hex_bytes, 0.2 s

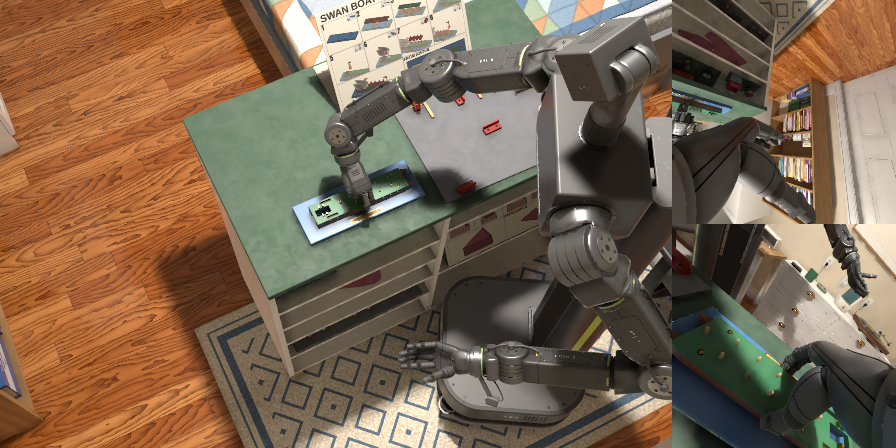R 17 1819 991, 2 100 2, 41 1 -91, 57, tips 12 5 104, 20 74 105, 5 75 105, -9 36 47, -18 35 43. L 120 1648 470, -91 -28 -31, 41 -72 -56, 81, tips 13 10 103, 18 -89 104, 3 -90 105, -11 -90 102, -24 -88 86. Base. Camera 1866, -2 90 44, 100 3 0

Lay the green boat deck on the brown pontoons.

7F57F67B28008008004267FC7DE8008028237FF800822801800800800800800800800800800800800800000800800800800800800800800800800800800800800800800800800
